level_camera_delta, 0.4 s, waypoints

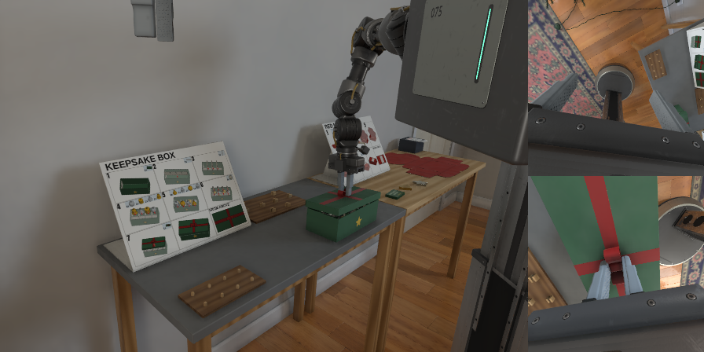R 284 424 1158, 3 100 -7, 70 -7 -71, 20. L -126 -28 459, -1 100 0, -8 0 100, 110. Base. Camera 546, 1 31 95, 100 -3 0

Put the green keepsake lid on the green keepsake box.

R501507491506500501481 L500500499500500500500 B500500500
